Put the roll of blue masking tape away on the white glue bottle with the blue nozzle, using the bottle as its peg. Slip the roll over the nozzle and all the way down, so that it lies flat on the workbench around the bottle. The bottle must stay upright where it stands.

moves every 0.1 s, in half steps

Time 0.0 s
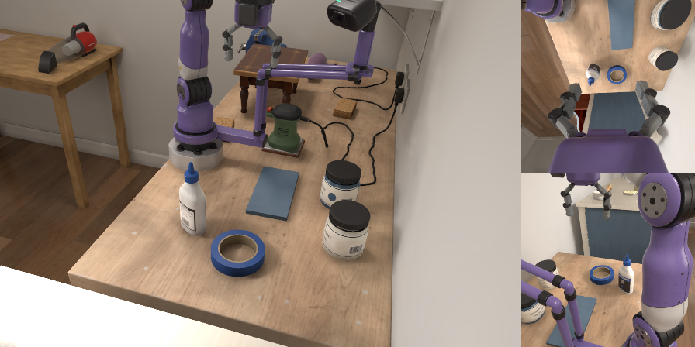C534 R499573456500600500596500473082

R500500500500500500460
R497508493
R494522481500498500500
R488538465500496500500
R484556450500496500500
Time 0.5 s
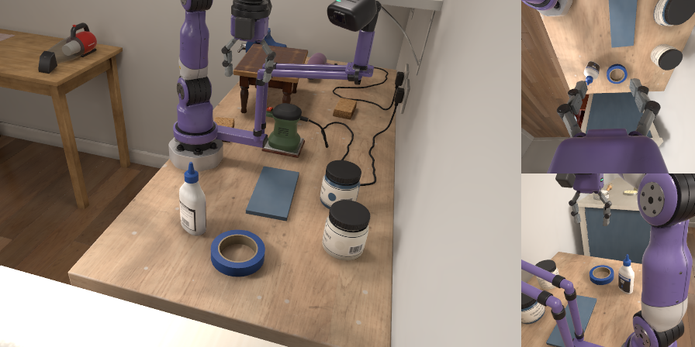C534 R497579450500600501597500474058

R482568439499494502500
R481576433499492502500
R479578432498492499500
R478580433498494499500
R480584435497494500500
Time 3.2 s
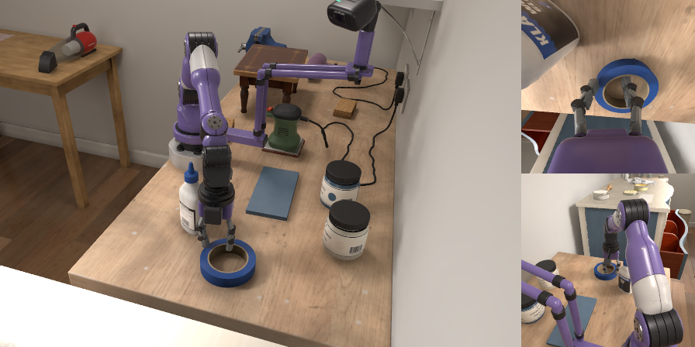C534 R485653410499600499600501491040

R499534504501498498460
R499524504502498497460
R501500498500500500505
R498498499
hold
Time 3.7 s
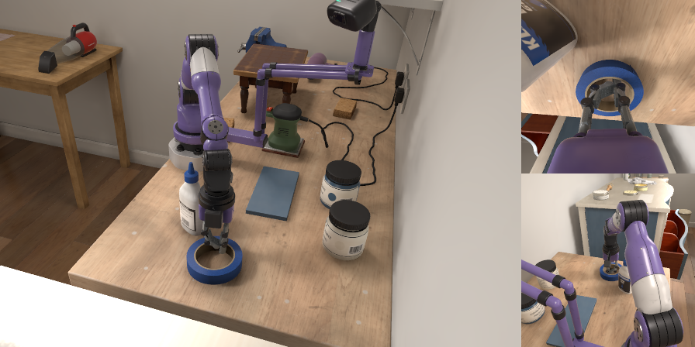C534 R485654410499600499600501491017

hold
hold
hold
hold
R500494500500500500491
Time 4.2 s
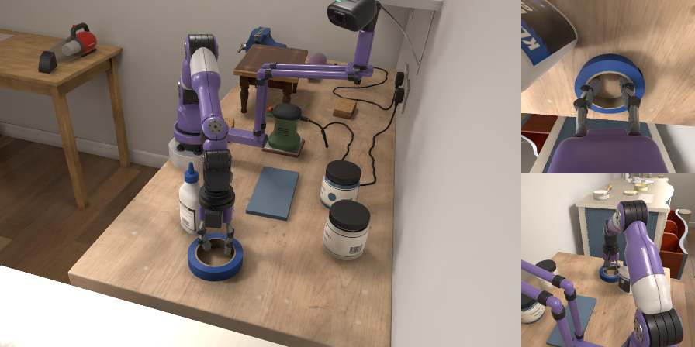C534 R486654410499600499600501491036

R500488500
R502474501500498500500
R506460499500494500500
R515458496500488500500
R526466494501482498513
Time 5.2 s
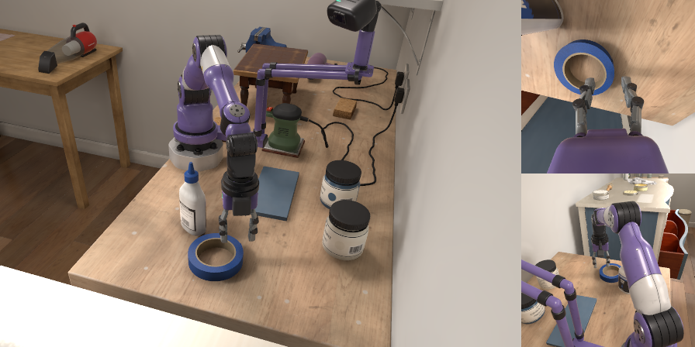C534 R497644408500600500599500514043

R506502499500498500500
hold
hold
R500514500
R500528500
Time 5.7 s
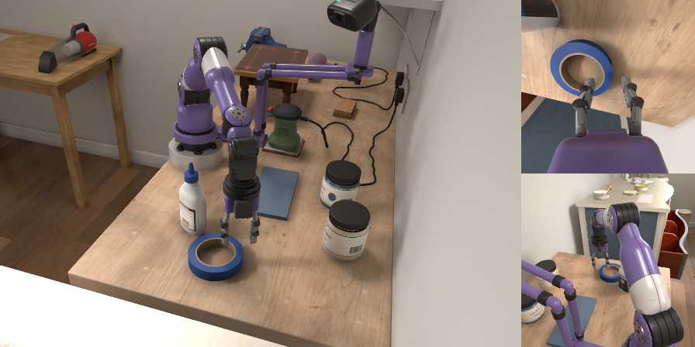C534 R497647408500600500599500514043

R500538500
R500540500500500500494
R500536500
R500528500
R500514500
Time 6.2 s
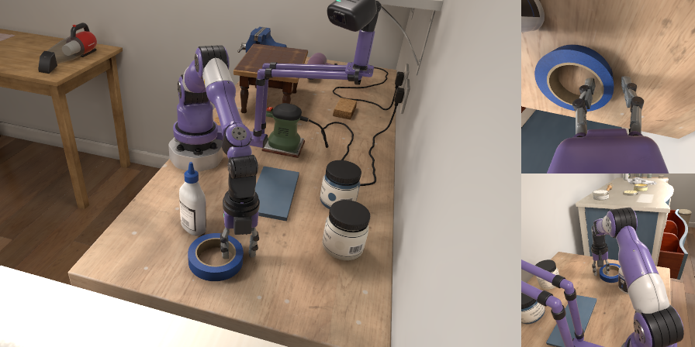C534 R497656408500600500599500514042

hold
hold
R500500500500500500464
hold
hold
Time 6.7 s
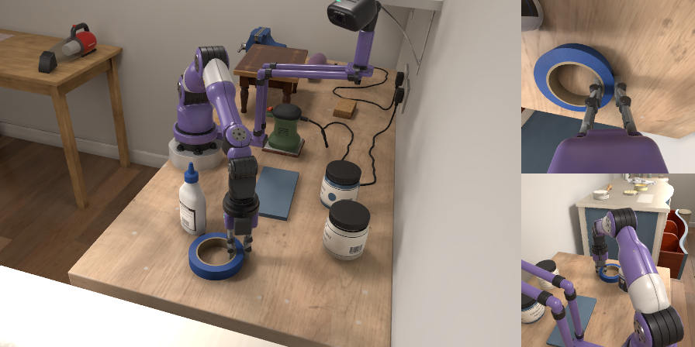C534 R497656408500600500599500514016

hold
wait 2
R500482503500496500500
R499458504500490500500
R498434506500484500500
R499414509500478500500
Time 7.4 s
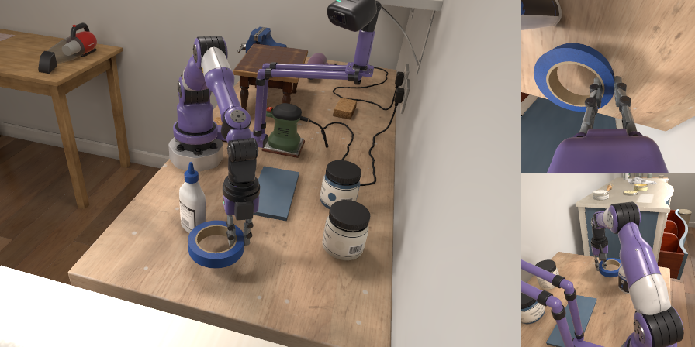C534 R497645409500600500597500523016

R496400512500476500500
R495394514502474501500
R492392519502474501500
R488394524500474500500
R481400533498472499500
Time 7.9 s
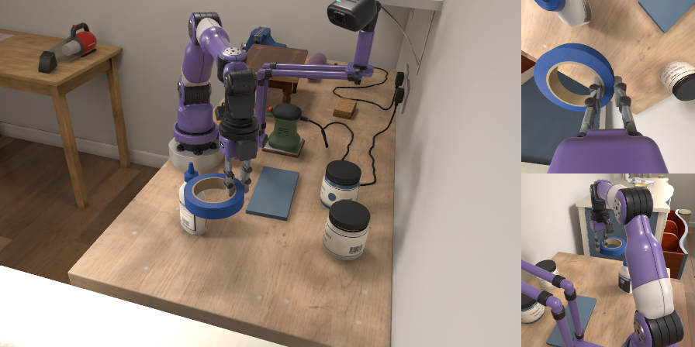C534 R495616414500600499589500546016

R474412548496474499500
R462440568500474500500
R453470584506474502500
R455498581505478503500
R465514568503482502500
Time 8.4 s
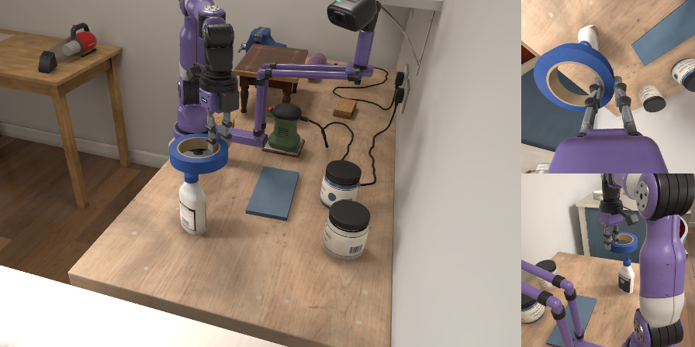C534 R484606434501600499576500565016

R474516548503488502500
R481514531503492502500
R489510519502494501500
R496506509
hold
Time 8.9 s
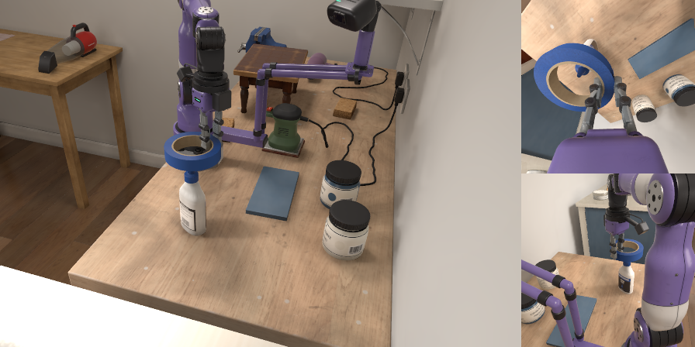C534 R481609440500600500572500570016

hold
R500500500
hold
R500502500
R500512500
R498524499
R500542497
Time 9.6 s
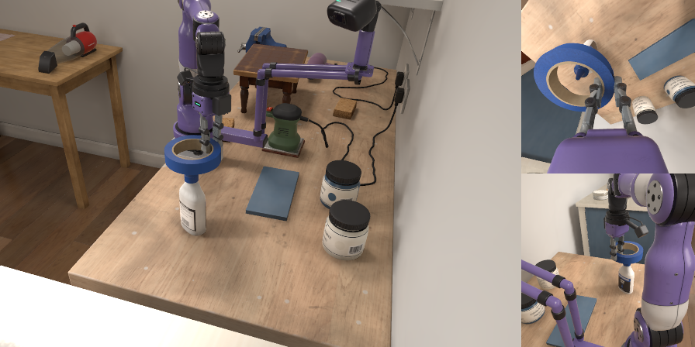C534 R481612440500600500572500570016

R501556498
R500566500
R500572500
R500572500
R500568500
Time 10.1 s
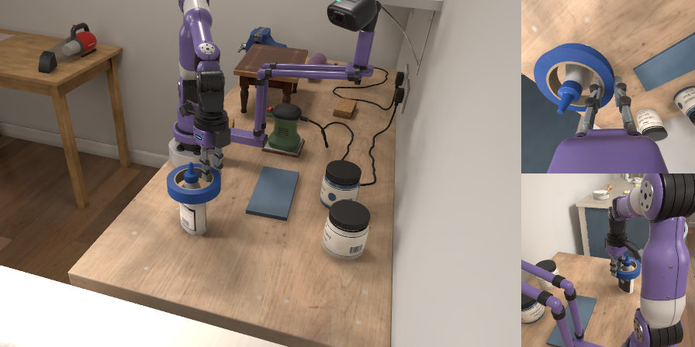C534 R481631440500600500572500570016

R500564500
R499560502498498503500
R499554502495498504500
R500550500495500504500
R500544500
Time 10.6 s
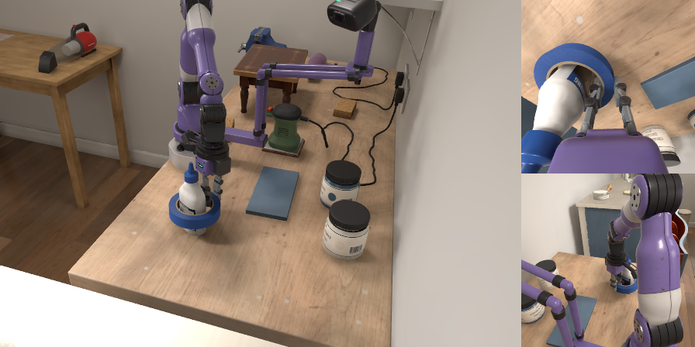C534 R481647440498600498571503570016

R500536500498500503500
R500528500
R502522501
R500516500
R500510500
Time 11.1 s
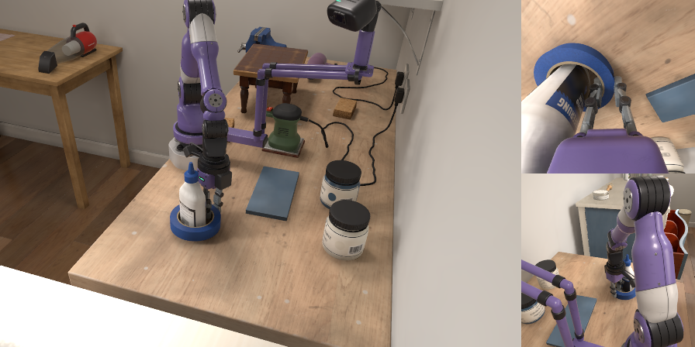C534 R481655440497600497571504570016

hold
R500500500
hold
R500500500
R500500500500500500510
R500500500500500500507
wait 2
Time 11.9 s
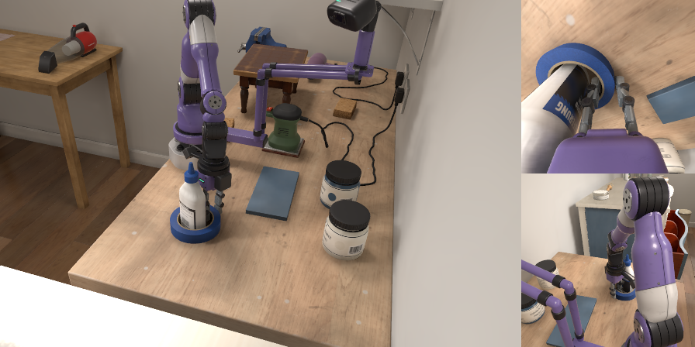C534 R481656440497600497571504570026

R500498500
R502488501
R503476502
R504460505
R505444506
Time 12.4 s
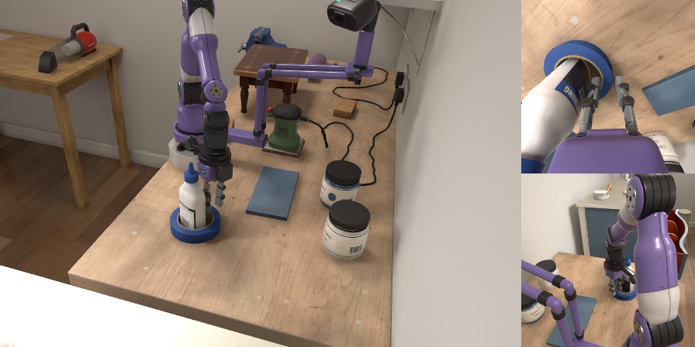C534 R481649440497600497571504570023

R515426513501500498500
R524414522502500497540
R533414530504500498540
R540420538505500496540
R540432538505500496540
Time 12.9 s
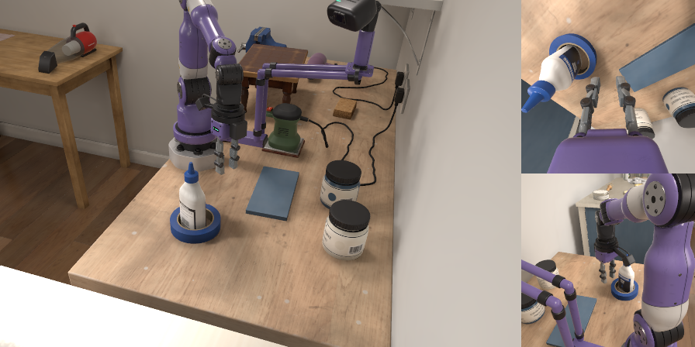C534 R489626448499600499571501570033

R535444534504500498540
R526460526503500500539
R517474517
R509488509501500498500
hold
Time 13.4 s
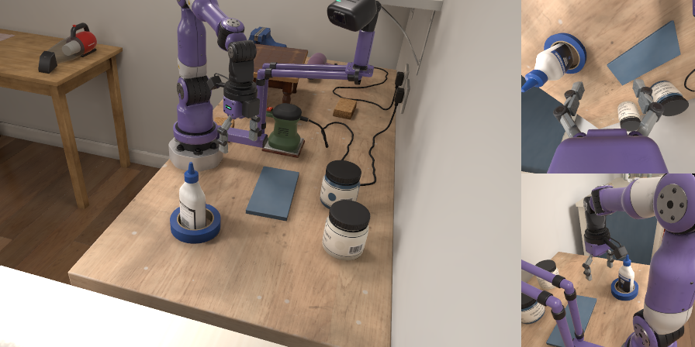C534 R494618453500600500572500570080

hold
hold
hold
hold
hold
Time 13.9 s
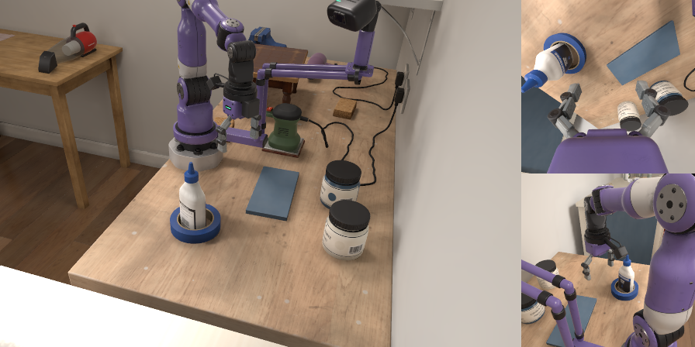C534 R494618453500600500572500570082

hold
hold
hold
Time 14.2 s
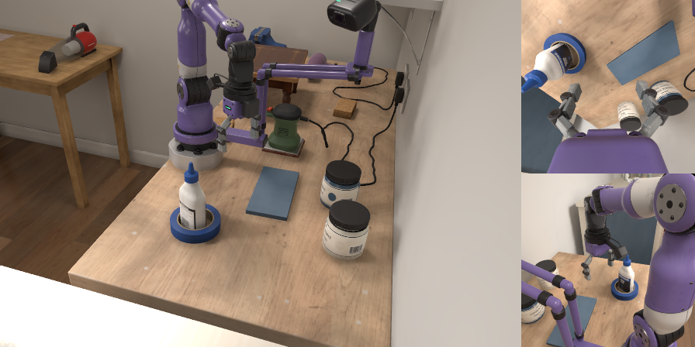C534 R494618453500600500572500570082

hold
hold
hold
hold
hold
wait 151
done
